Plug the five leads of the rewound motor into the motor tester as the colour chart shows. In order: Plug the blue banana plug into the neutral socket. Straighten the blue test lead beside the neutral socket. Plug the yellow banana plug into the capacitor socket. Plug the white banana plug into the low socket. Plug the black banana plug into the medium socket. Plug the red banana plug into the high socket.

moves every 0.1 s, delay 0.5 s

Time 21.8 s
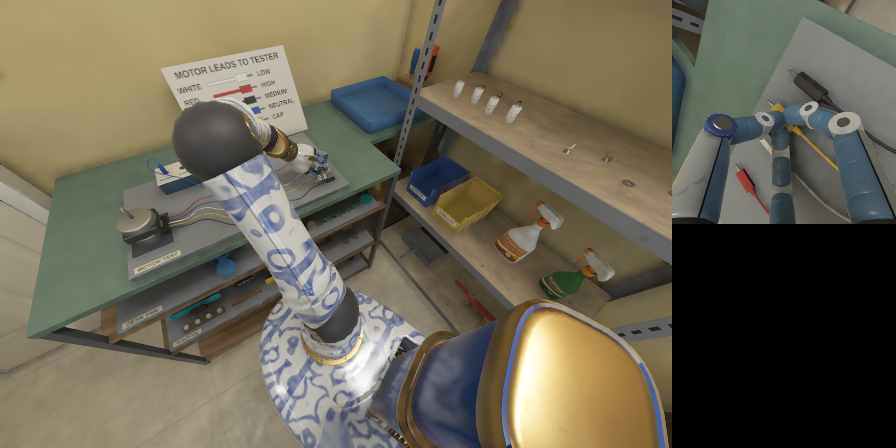C554 R489630398559573534437568463002t500494641i510502643m490502643e464543308

R500471500500504508500
R501460501500506512500
R501471501500504509500
R500491500
hold
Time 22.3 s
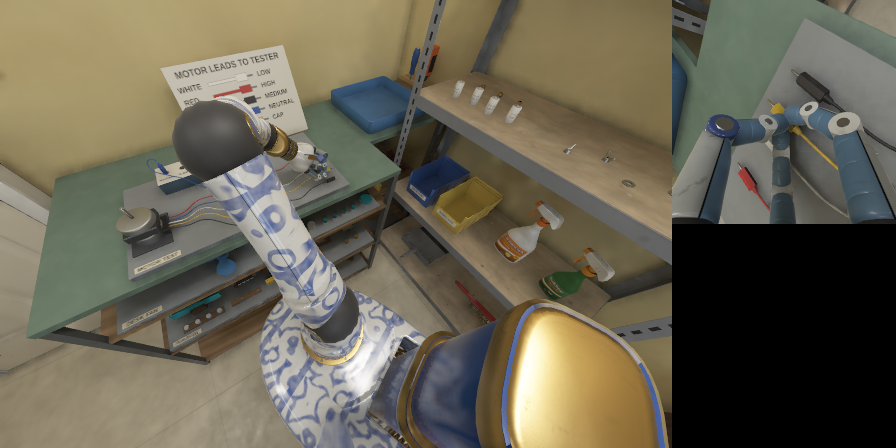C554 R489627398558574534436567463000t500497639i510502643m490502643e466542307

R500500500
R499499500499501501500
R486491500499504507500
R472483499500507513500
R464480498500508516500
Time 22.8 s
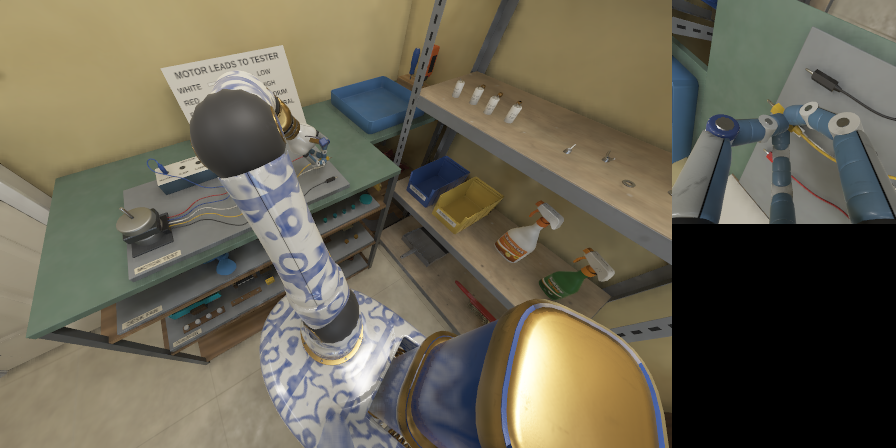C554 R489616398550581531426559467000t500497639i510502643m490502643e473538304

R461482499500508518500
R460486499499509518500
R459489499499509518500
R457492499500509518500
R456494498500509518500
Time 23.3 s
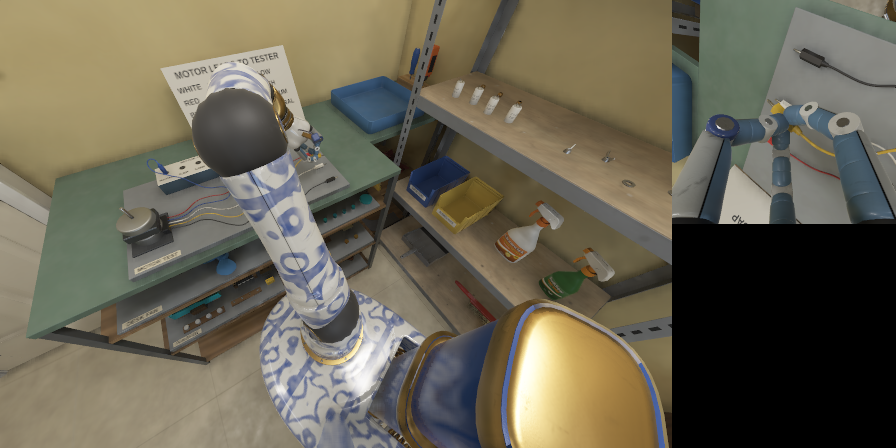C554 R480611398542587527417548472000t500497639i510502643m490502643e473538304

R455495497499508518500
R455495498499508518500
R455495498500509518500
R455495498500509518500
R456495497500509518500
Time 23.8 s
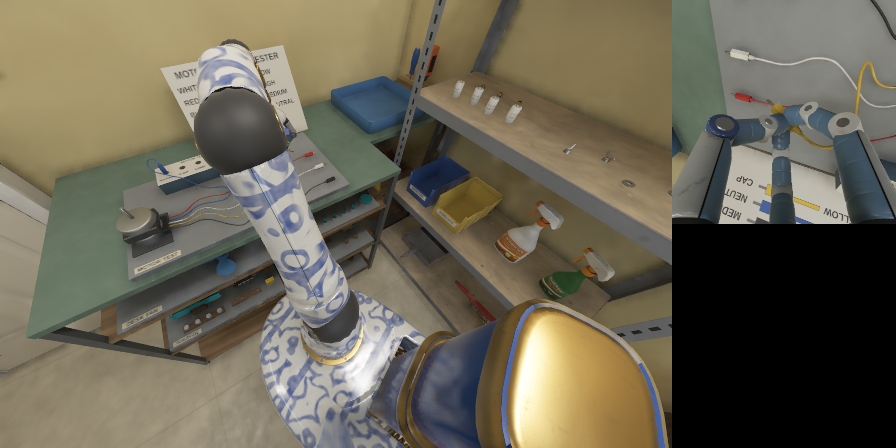C554 R457605397516596522403519487000t500497639i510502643m490502643e473538306

R455495498500509519500
R454495498500508519500e495501498
R455495498500508518500
R456496497500509518500
R456496497500509519500
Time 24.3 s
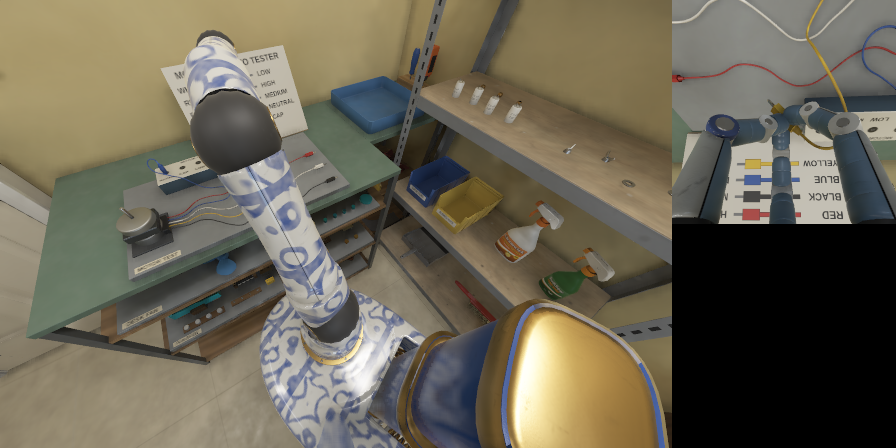C554 R432603395488597521401487503000t500497639i510502643m490502643e471540307

R455496497500509518500
R456497498500509518500
R457501498500508517500
R460506497500508516500
R467513497500506513500
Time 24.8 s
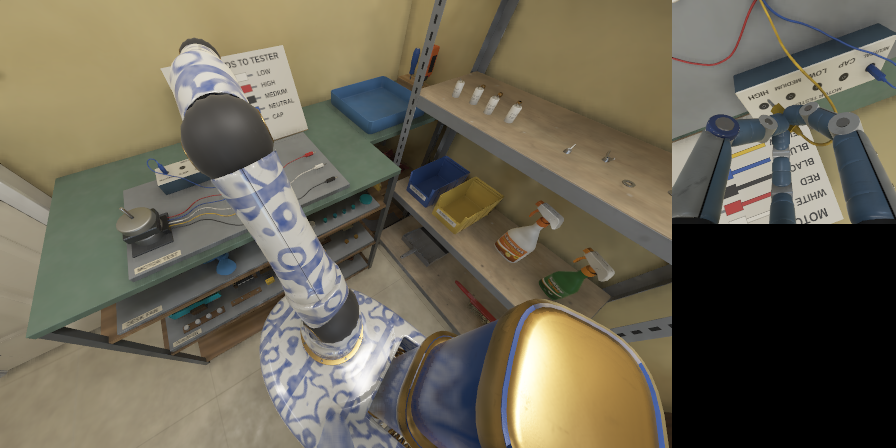C554 R407600394461588525412456519000t500497639i510502643m490502643e468540306

R475518498500504510500
R482522500500503507500
R485523499500503505500
R491516499
hold
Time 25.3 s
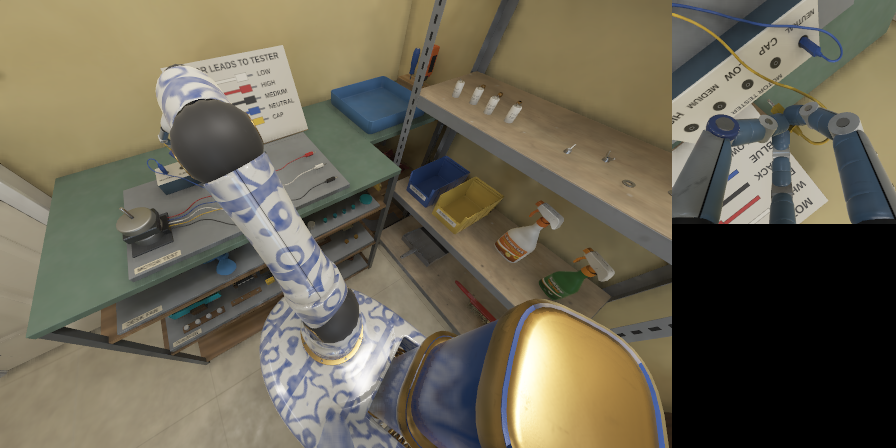C554 R382601393439573532435431532000t500497639i510502643m490502643e465542306

hold
R500500500500500501500
hold
hold
hold
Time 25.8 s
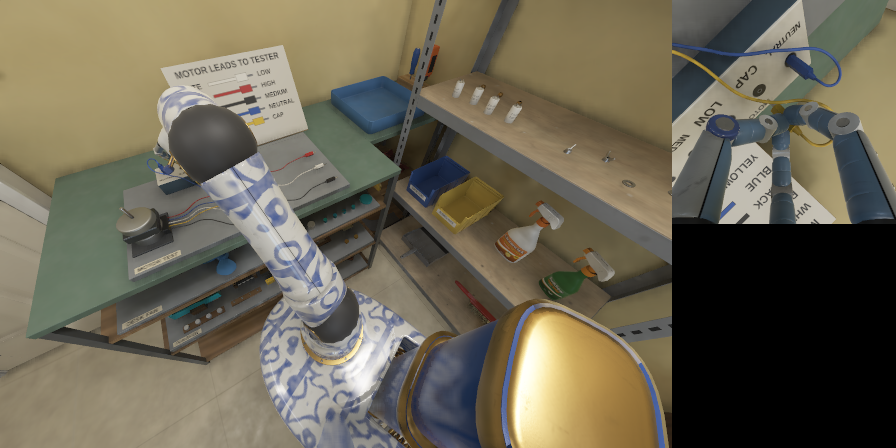C554 R375610392435568534441427534000t500497639i510502643m490502643e462544308

hold
R500504499501500499500
R499509499
R499510500501501499500
R500509500
R500509499
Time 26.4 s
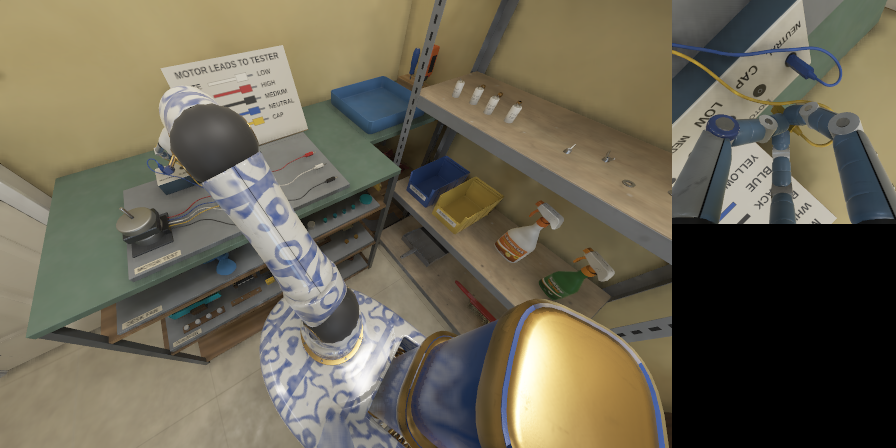C554 R375610392435568534442426534000t500497639i510502643m490502643e462544309

R501510500
R501508500
R500506500t500514490i469485473m532485473
hold
hold
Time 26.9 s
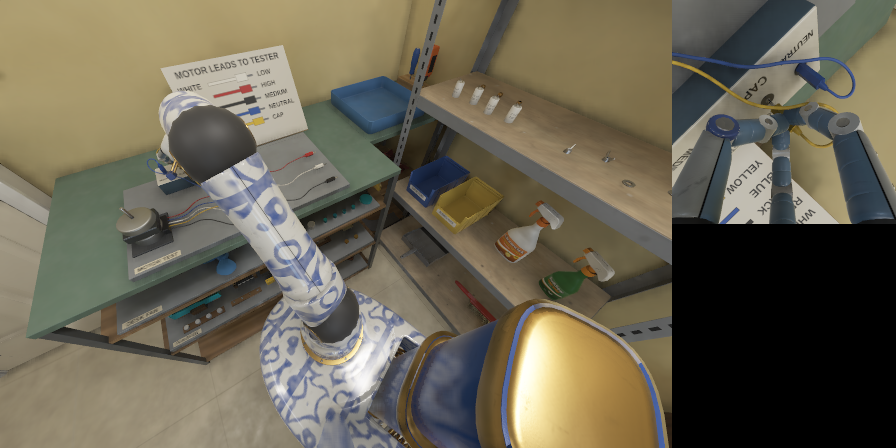C554 R375615392436568536441427533000t500497639i510502643m490502643e462544309

R500505500
R500509500
R500512501
R500514501
R500512500
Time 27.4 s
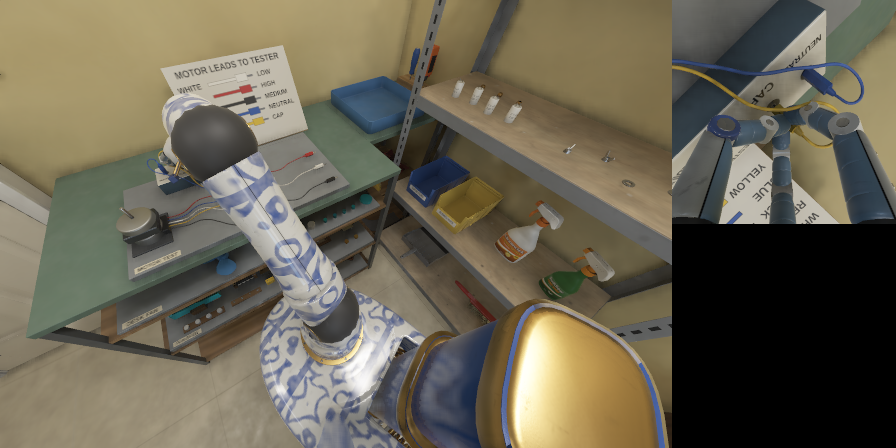C554 R375617392436568536441426533000t500498639i510502643m490502644e462545310

hold
R499502500
R499498500
R499497500
hold
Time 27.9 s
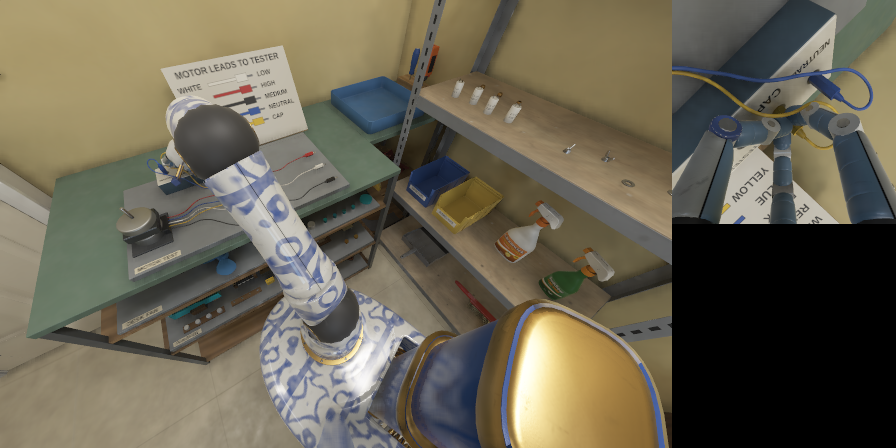C554 R375619392435567536442426533000t500500637i510504644m490504644e461545311

hold
R500499500t500513492i469486473
Rt500506497i476490482m524490482
Rt500492505i493500496m507499496
R499498500t500482508i506507502m494507502
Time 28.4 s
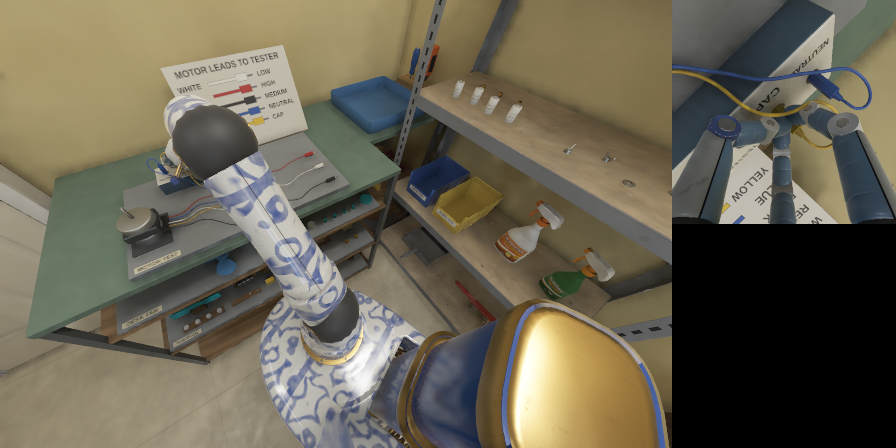C554 R375618392436568536441427534000t500499638i510502644m490502644e462545310

R499497500t500481508i508509503m492509503
R500496500m491510503
Ri506506502m493508502
Ri502502500m497503500
Ri501500500m500499500
Rt500498501i499499500m502498500
R502498499t500497501m502498500
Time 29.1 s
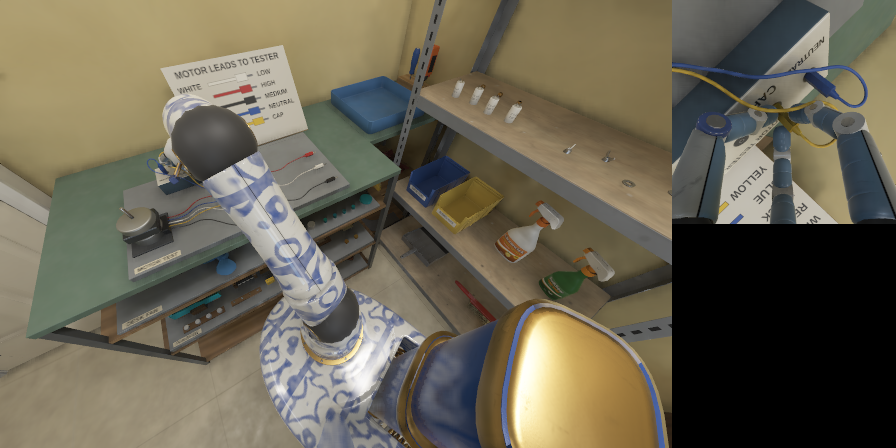C554 R374617392436568536441427534019t500483646i515508646m485507646e461545310

R513488494
R524477489500499499500
R532477490500496494500t500500499
R534485495500494489500
R534492501500492485500t500501500
R532498503499492483500
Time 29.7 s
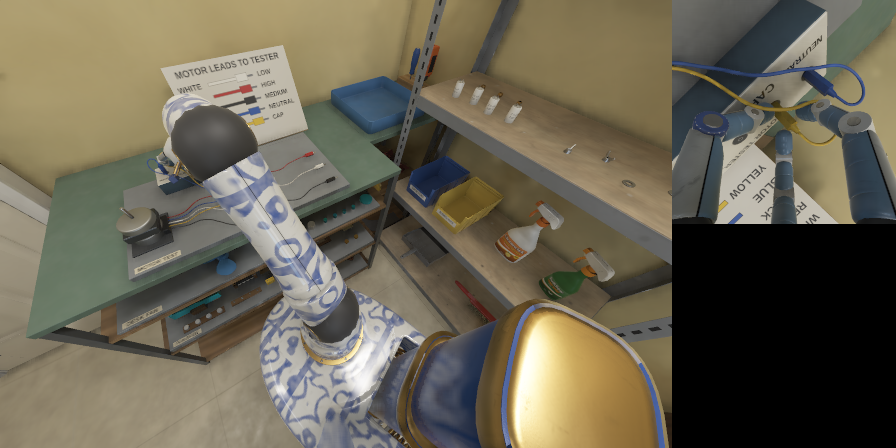C554 R376616391436568536441427534026t500479647i518510647m482510647e464543308

R531501505500492482500e495502501
R530501505500491483500e494503502
R530500505500491483500
R530501505500492483500
R529502505500492482500
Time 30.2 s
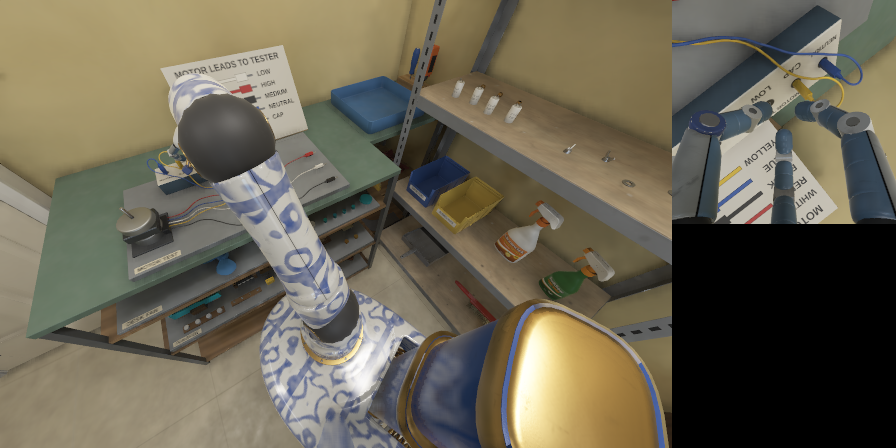C554 R391608389443576532429435528025t500479646i518510647m482510647e470539303

R530502505500491482500
R530502505500491482500
R530502505500492482500
R529503505500492483500
R530503505500491483500
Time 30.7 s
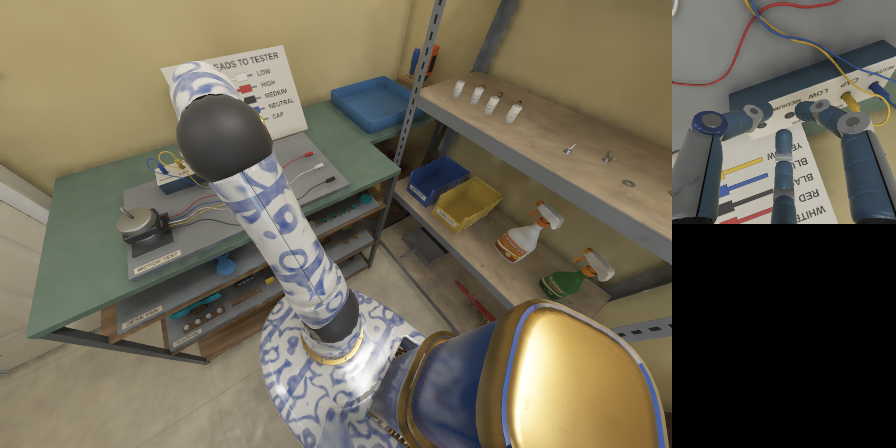C554 R409609391465590525409461515025t500479647i518510647m482510647e469539304

R530503505500491482500
R530503505500492482500
R530503504500492483500
R530504504500492483500
R529504504501492483500
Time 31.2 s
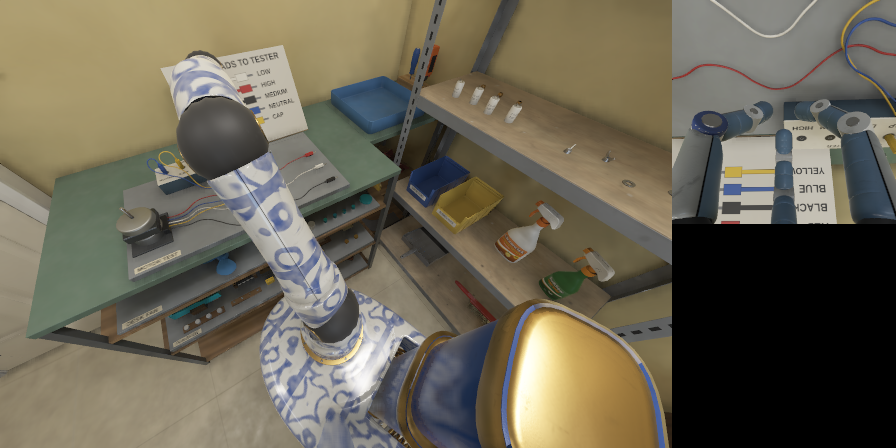C554 R428610394494597521400494498025t500479647i518510647m482510647e466542307

R529505504501491482500
R530505504500491482500
R530505505500492483500
R529505504500492483500
R530505504501491483500
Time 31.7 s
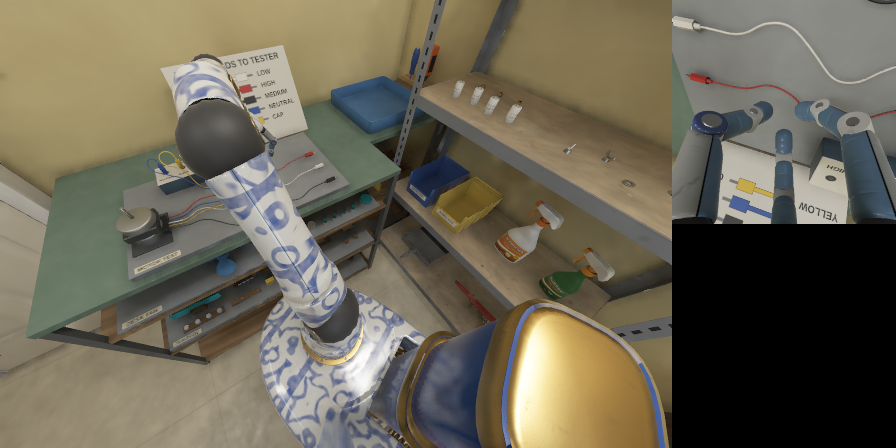C554 R445612397521595523405525482025t500479647i518510647m482510647e464543308

R531505504501491483500
R528505503500492484500
R517503502500495489500
hold
hold
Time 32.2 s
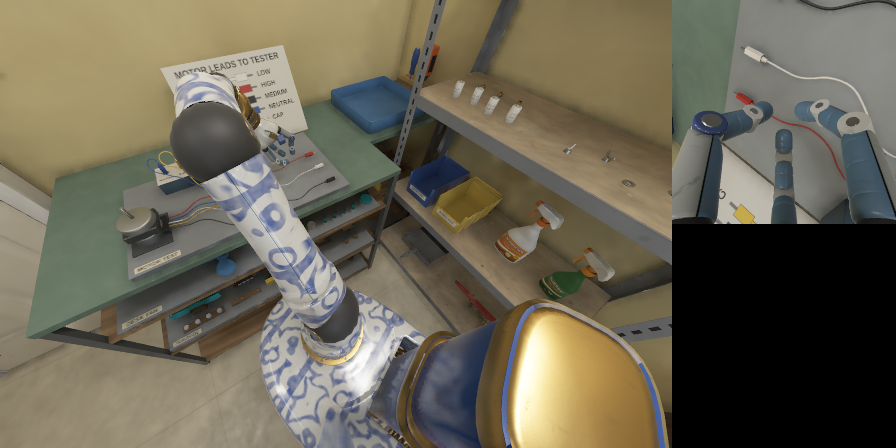C554 R461614399543586528419551469025t500479647i518510647m482510647e463543307

hold
R508509505
R517517509
R521520512501500500500
R519519511
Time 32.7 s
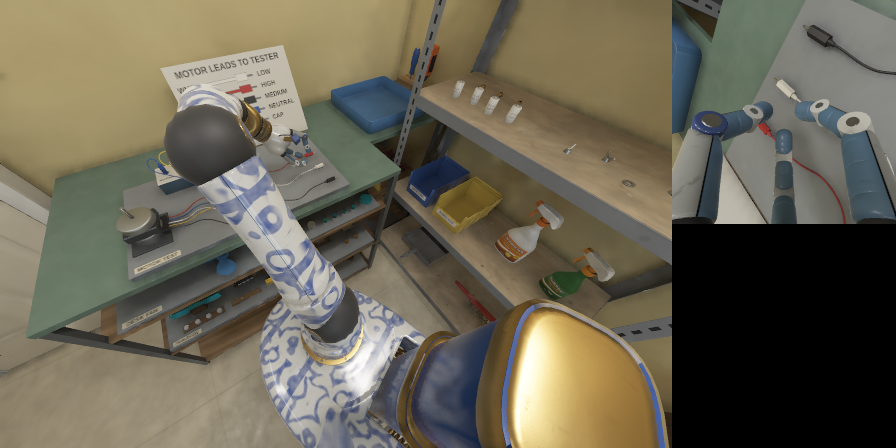C554 R472616401557575534436567461025t500479647i518510647m482510647e462543306

R514517508
R510514505e495505505
R506512503
R502509501
R502505500
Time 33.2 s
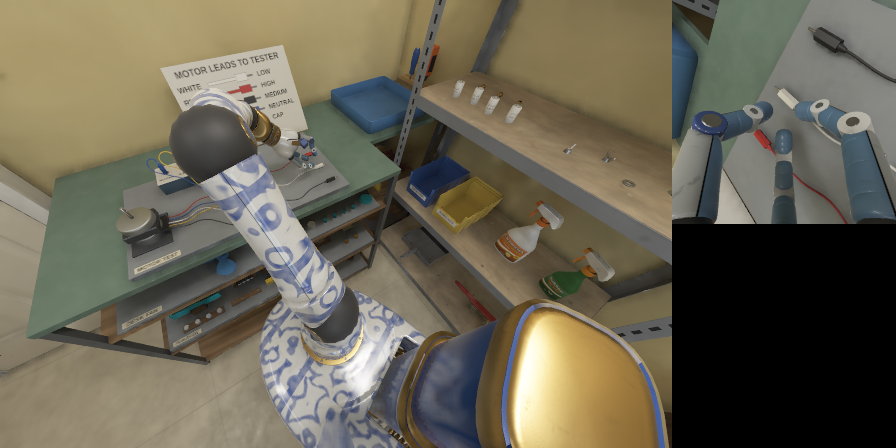C554 R478622404558574534437567462025t500479647i518510647m482510647e462545309

hold
hold
R500501501t500503500i498500500m503500500
Rt500506497i493497497m508497497
Rt500514493i483491491m517491491
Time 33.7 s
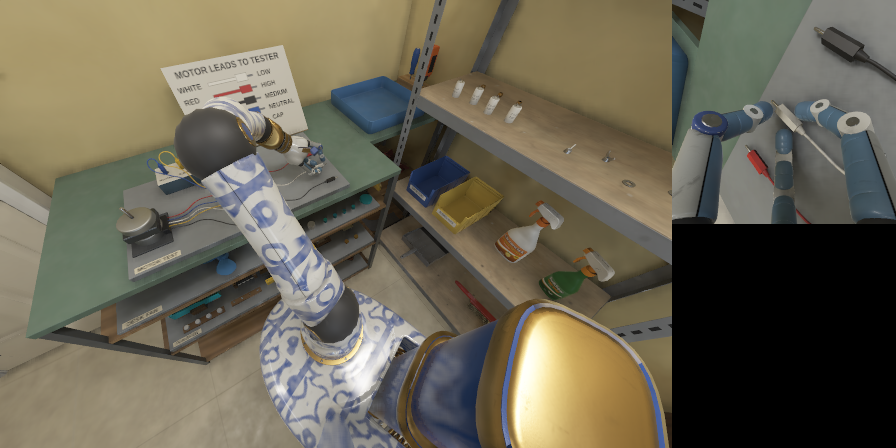C554 R483629407558574535437567462024t500479647i517509646m482509647e460547313

R500501500t500520489i476487484m524487484
Rt500513494i483491490m517491489
Rt500513492i476489482m524490482
R500498500t500516490i471487476m530487476
R500493500t500516489m530487475
R500486500500501501500
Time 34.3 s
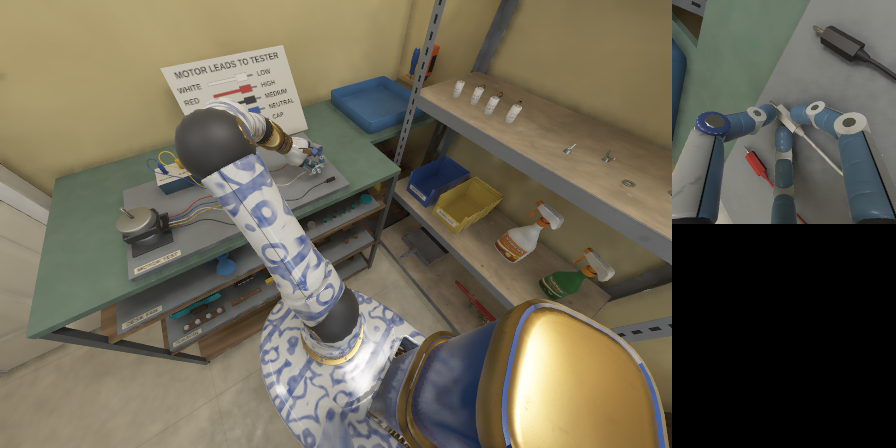C554 R483630407557574535437567462006t500489643i510504643m490504643e460547313

R501471500500504507500t500514490
R501460500500506513500
R501472500500504510500
R500490501
hold
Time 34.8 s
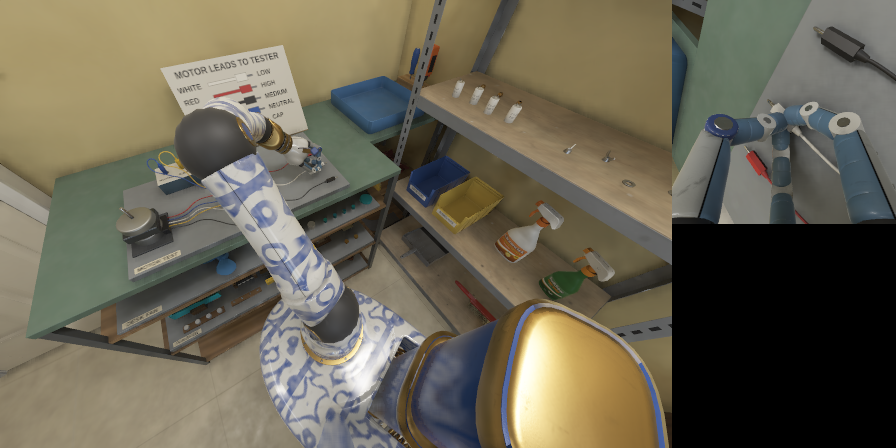C554 R483628407557574535436567462001t500496640i510503643m490502643e461546312

hold
R488491499500504507500
R474482498500508514500
R469480498500509517500
R467483498499508518500
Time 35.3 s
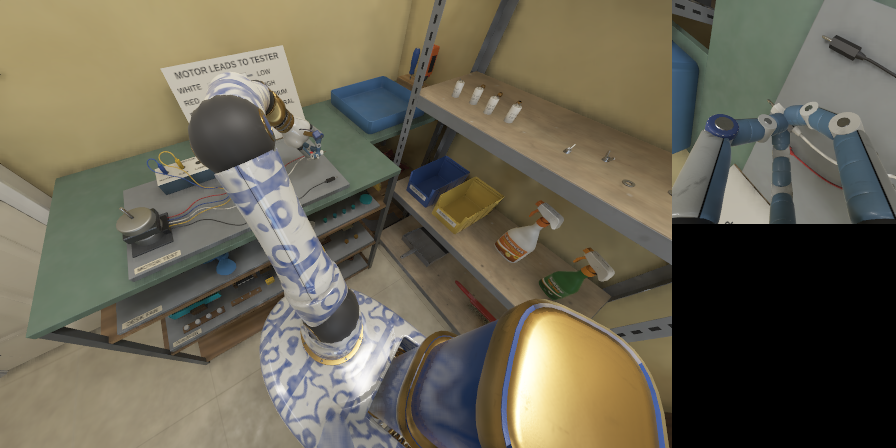C554 R483616407549581532426558466001t500496639i510503643m490502643e468542310

R466487498499508518500
R465490498500509518500
R464492497500508518500
R464494497499508517500
R463495497499508518500
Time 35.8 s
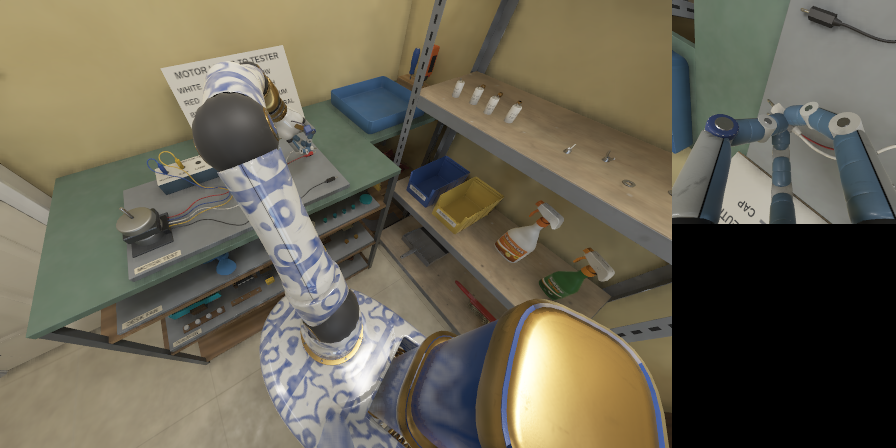C554 R474610406538588528415545474001t500496639i510502643m490502643e469542311

R462495498500509518500
R462495497500509518500
R462495497500508518500
R462495497500508518500
R463495496500508518500
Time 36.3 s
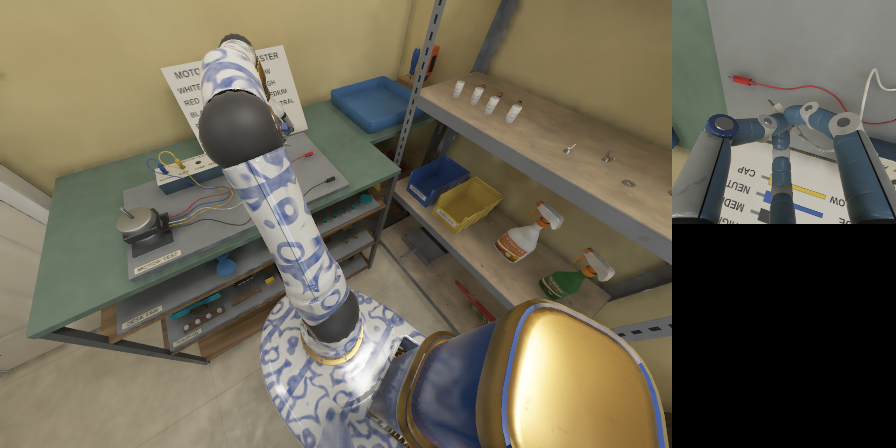C554 R452605404509597523401512489000t500496639i510502643m490502643e470542312

R462496497500509519500
R462496497500509519500
R462496497500508518500
R463496496500508518500
R463496496500509518500
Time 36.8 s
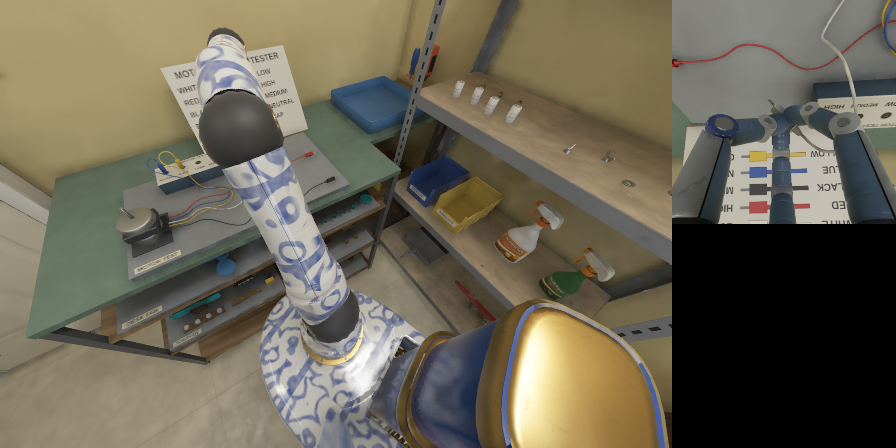C554 R433603403484596523402483504000t500496639i510502643m490502643e470542312

R463497496500509518500
R463502497500508517500
R465507497500507516500
R471513497500506513500
R477518498500505509500e493503501
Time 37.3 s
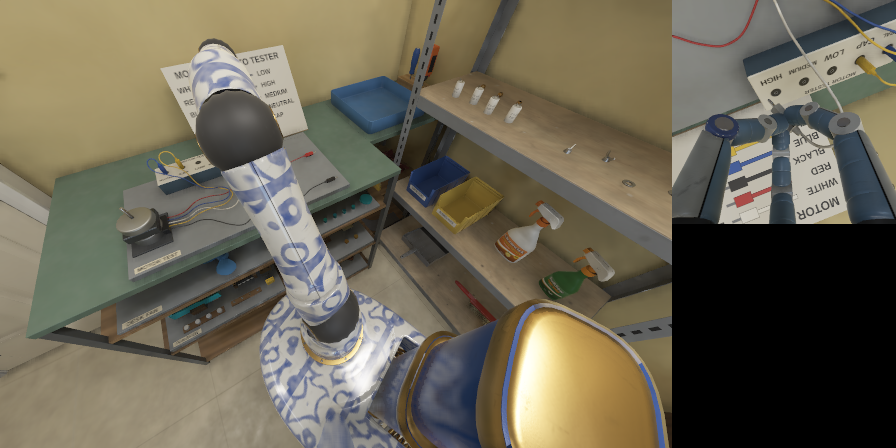C554 R411600401457586528414452519000t500496639i510503643m490502643e471541309

R482523498501503507500e492504503
R485524498501502505500e495504506
R493515499e498503505
hold
R500500499500500501500
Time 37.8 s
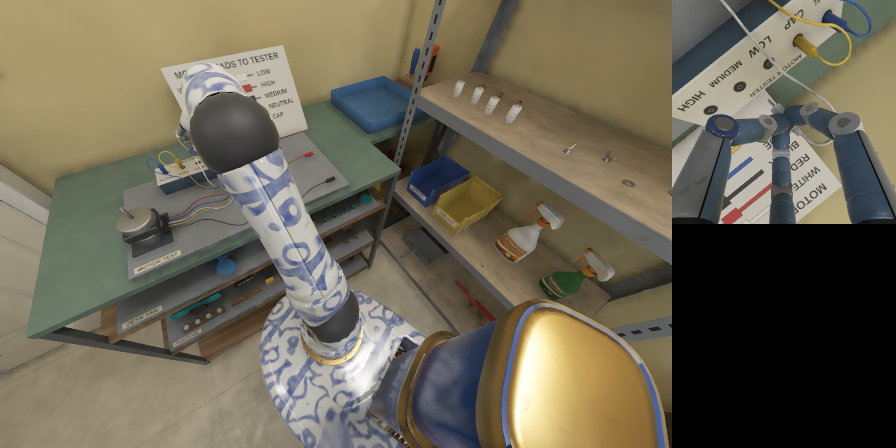C554 R392602399439571535435430530000t500497639i510503643m490502643e470541309

R500500500
hold
R500500500
R499503500499500498500
R499507500498500497500
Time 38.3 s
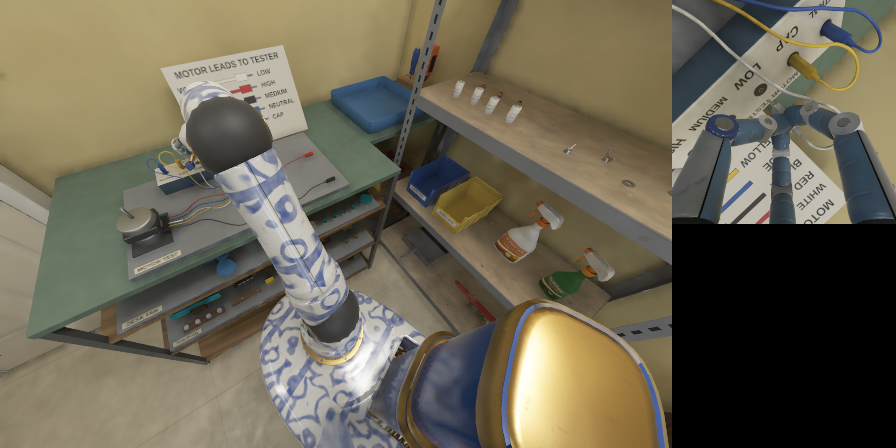C554 R385611399435567537441425531000t500497639i510503643m490502643e467542310

R499509500498500498500
R500509501t500515491i469486475m531486474
R500510500
R500510500
R500508500t500515490i469484473m532485473
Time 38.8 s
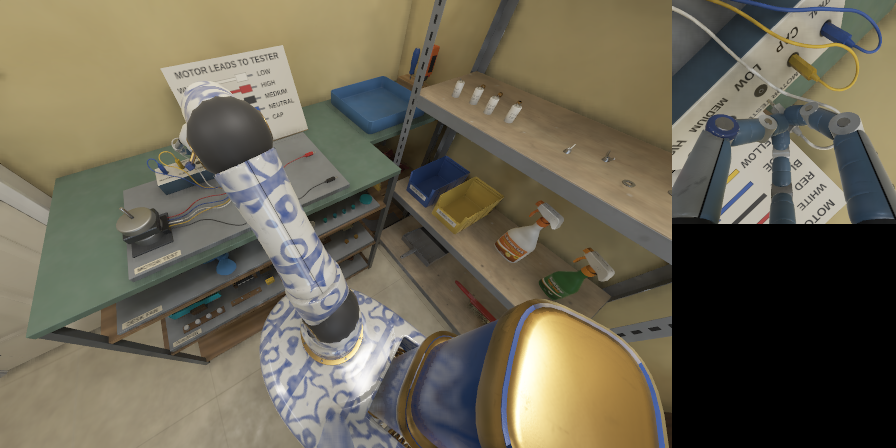C554 R385611399436567537441426532000t500497639i510503643m490502643e466543311

hold
hold
R500507500
R500510500i468483472m533484472
R500513500
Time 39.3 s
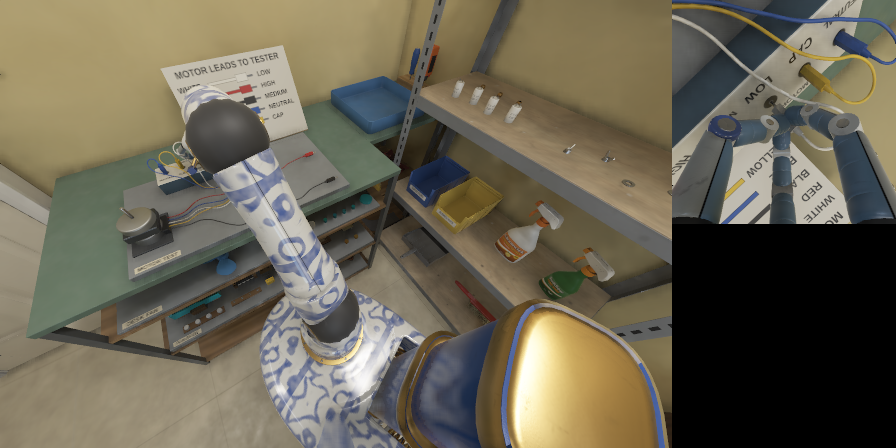C554 R385616399437569536440427533000t500498639i510504644m490503644e465544312

R499515500
hold
hold
R498502501
R498498501
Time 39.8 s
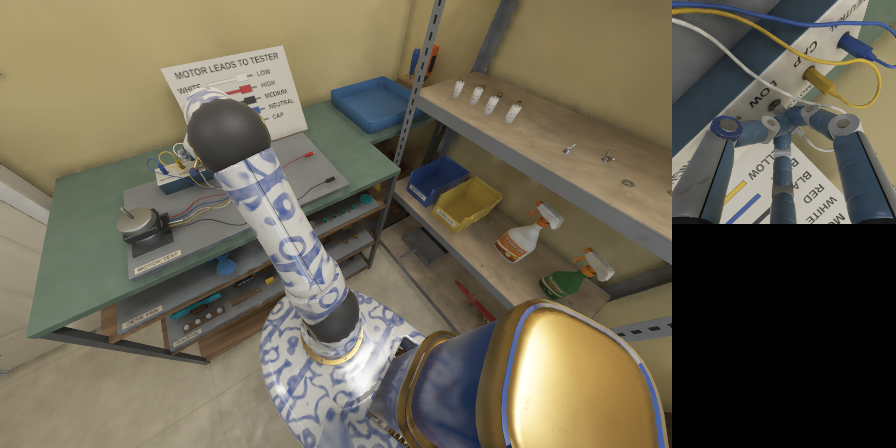C554 R385617399436568536440427533000t500499639i510504644m490504644e465544313

R498497501
Rt500513491i467483471m533484470
hold
R499499501
Rm533484471
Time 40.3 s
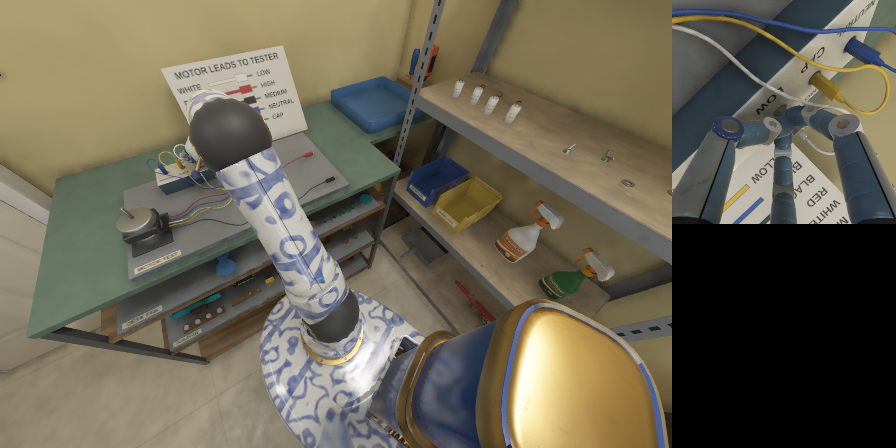C554 R385619399436568536440427533000t500501638i510505644m490504645e465544313

R499500501t500507495i475489480m525489480
Rt500492504i493499495m508499495
Rt500482507i506506501m494507501
R499499501t500481508i508508502m492509502
R499497501t500485506i509510503m491510503
R499496500i508508502m492508502
Rt500494502i503503501m497502501
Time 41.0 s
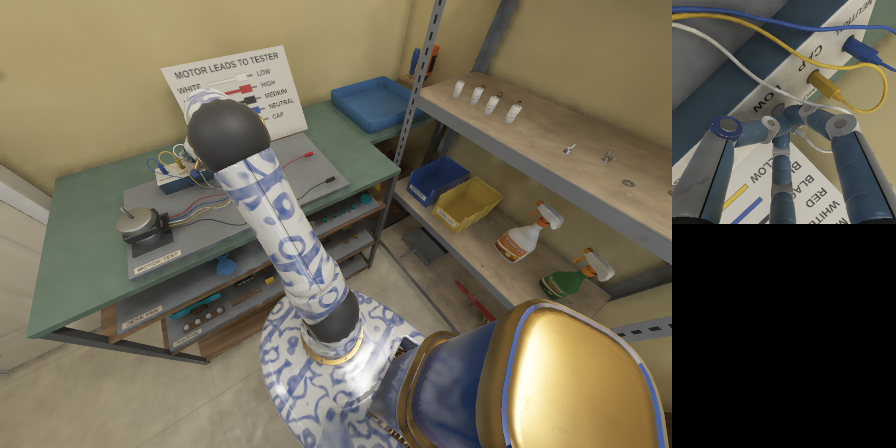C554 R385618399437569535440428533000t500498639i510502645m490502645e465544313

R501499500i500499500m500499500
Rt500495501i498498500m502498500
hold
R501499499t500495501
R511489494
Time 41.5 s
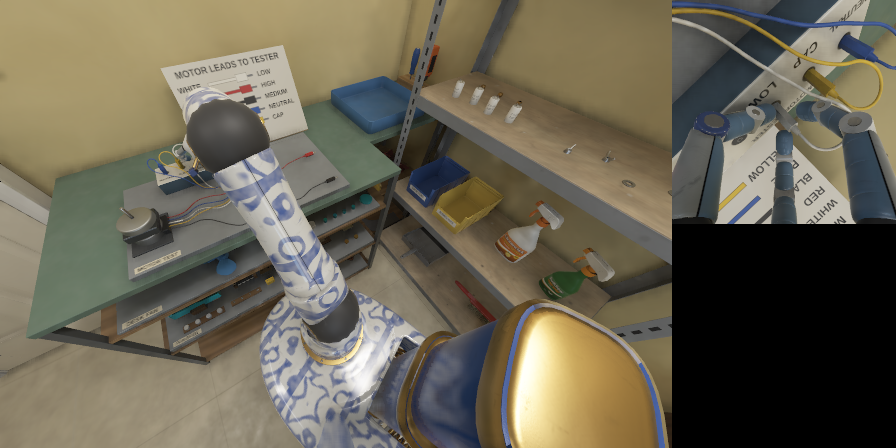C554 R385617399437569535440427533026t500482646i519512647m481512647e465544313

R522478488500499499500
R531477487500497494500t500500501
R534484489500494489500t500502500
R534491492500493486500t500503500
R533497495500492484500t500502499
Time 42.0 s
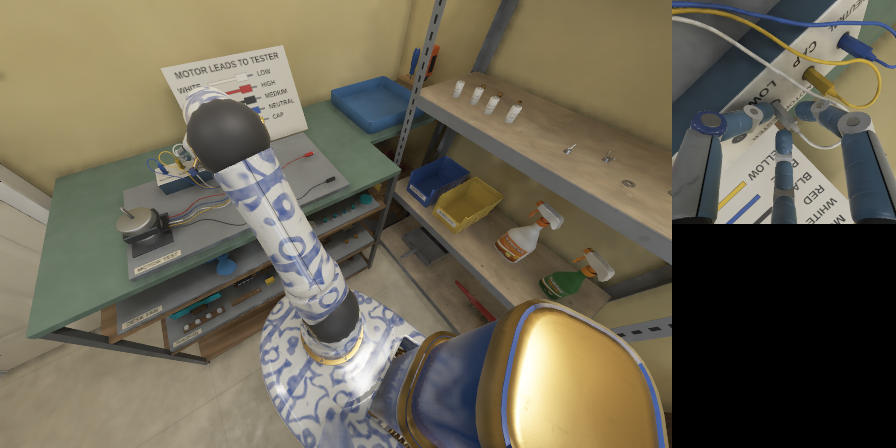C554 R386617398437569535440428533026t500479646i518510647m482510647e466544312

R530501497499492483500
R530501497499491482500
R530501496500491482500
R530501496500491482500
R530501496500491482500
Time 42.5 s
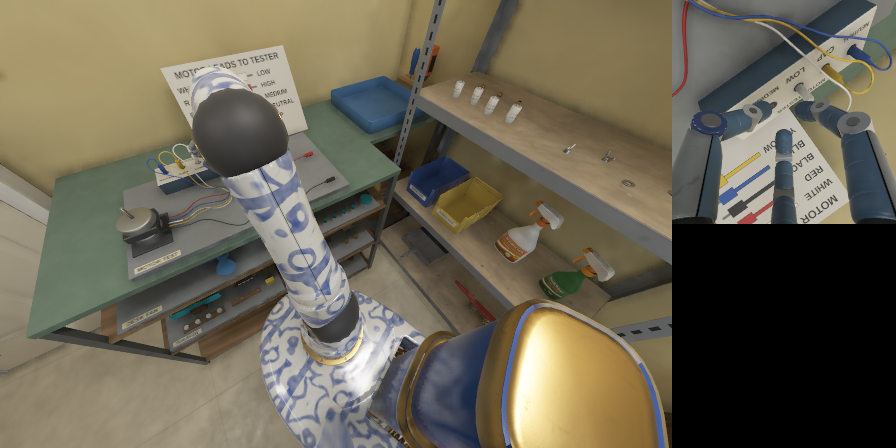C554 R403608393446578531426438527026t500479647i518510647m482510647e473538304

R530501497500492483500
R530502496500492483500
R530503496500492483500
R531503496500491482500
R530502496500491482500
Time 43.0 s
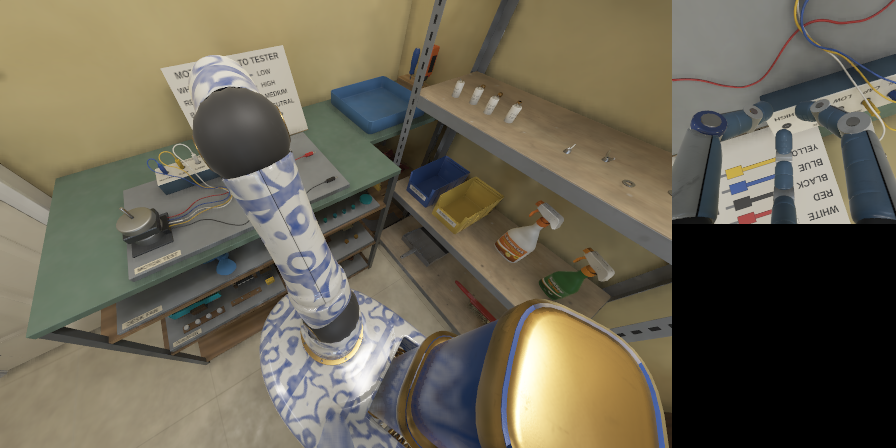C554 R421609391468592524407465513025t500479647i518510647m482510647e474537303

R529503496500492482500
R529503496500492483500
R530503496500492483500
R530504496500492482500
R530504496500491482500
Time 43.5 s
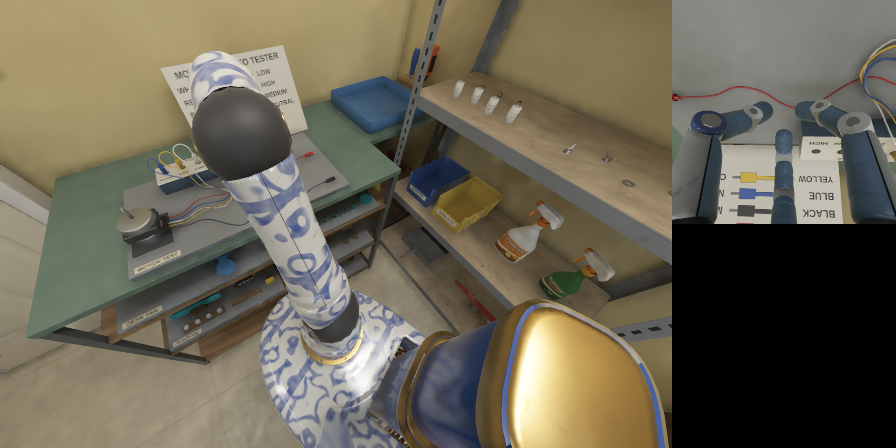C554 R438610389494597522400495497025t500479647i518510647m482510647e475537302

R530504496500491483500
R531505495500492483500
R530505495500492482500
R531505496500491482500
R530505496500491483500
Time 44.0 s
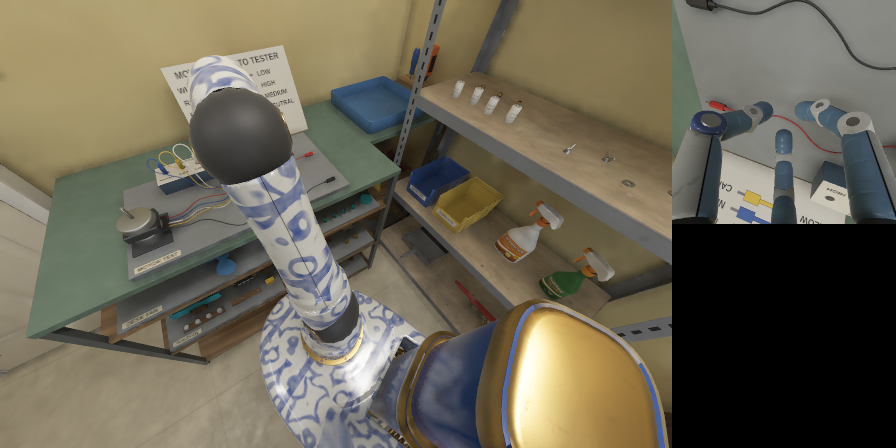C554 R455612387521595524405526482025t500479647i518510647m482510647e476536300

R530505495501492483500
R529505495501492484500
R519503497500495489500
hold
hold
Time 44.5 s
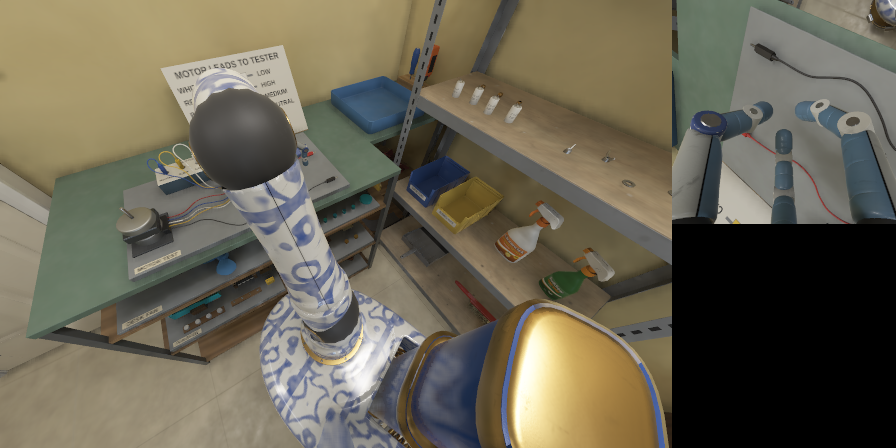C554 R473614385545584530422553467025t500479647i518510647m482510647e477535297

hold
R508509505e493502503
R517518510
R519520512
R519519511
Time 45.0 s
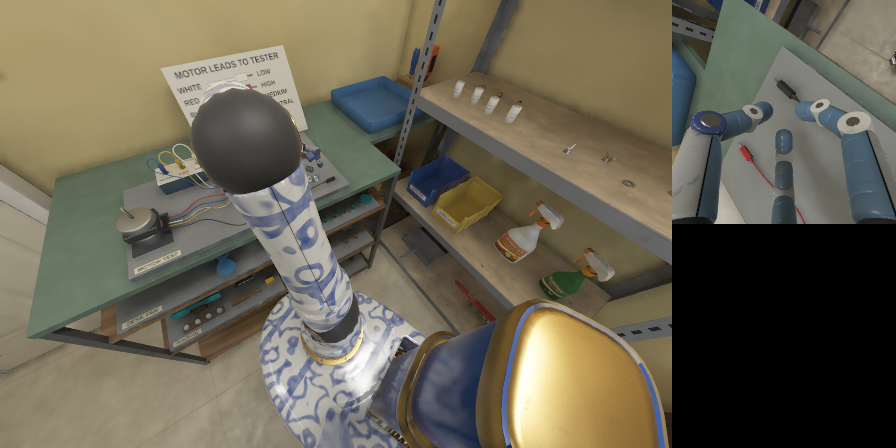C554 R483616383557574535436567461025t500479647i518510647m482510647e479534295

R515516508
R510513505
R506511503
R503510502
R501506501
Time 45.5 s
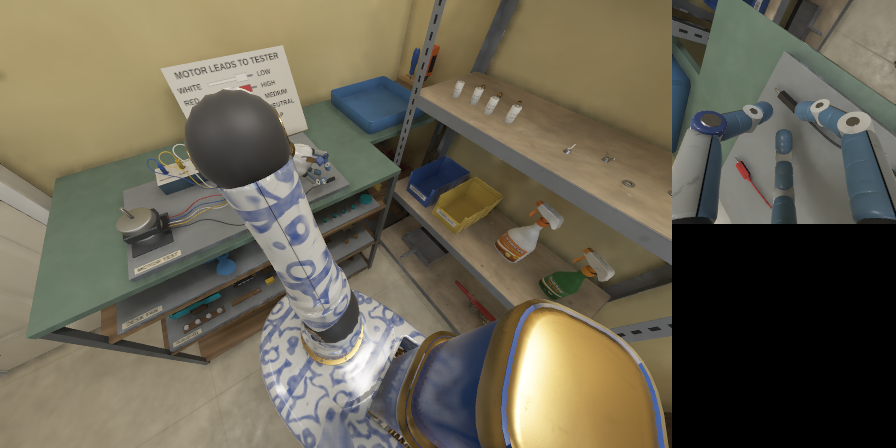C554 R489623387557574534436567461025t500479647i518510647m482510647e475535298

hold
hold
Rt500503500i497500500m502500500
Rt500504499i495498498m505498498
Rt500512495i484492492m516492492
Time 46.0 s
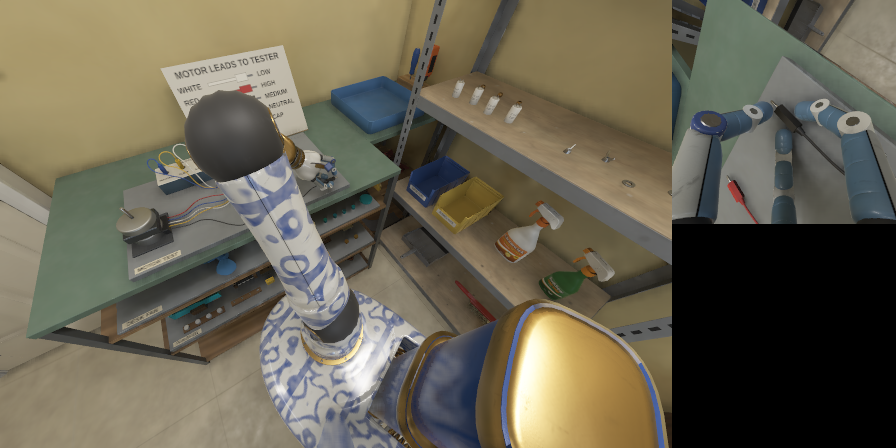C554 R494629390557574535436567461024t500479647i518509646m482509647e473537302

Rt500520489i475486483m526486483
Rt500518490i478488485
Rt500510494i480492487
Rt500516489i470487475m529487475
R500497500i471487476
R500491500
R500479500500502503500t500514490
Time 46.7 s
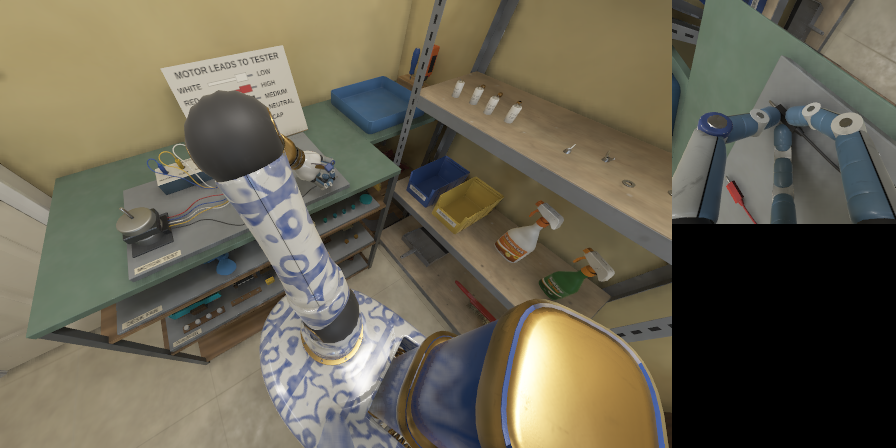C554 R494630390557574535436567461004t500491642i510503643m490503643e473537302

R500463500500506510500
R501464500500506512500
R501481500
hold
hold
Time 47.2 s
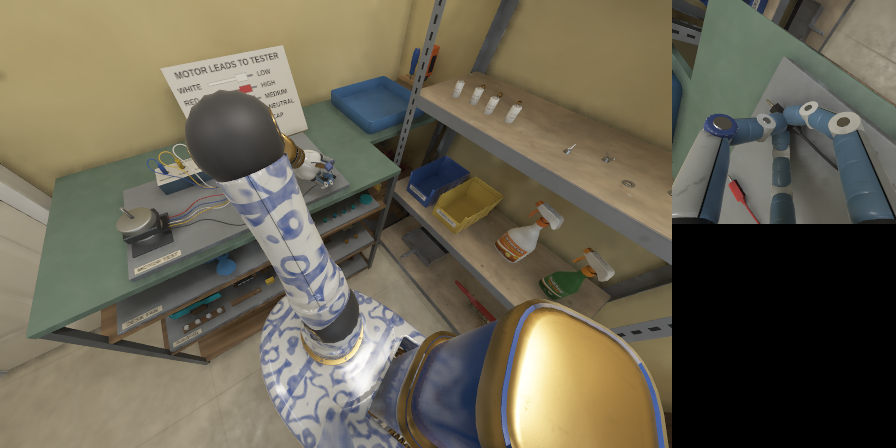C554 R494628390557574535437567461001t500495639i510502643m490502643e473537302

hold
R487491503500504507500
R474482506500508515500
R469480506499509517500
R468483506499509517500
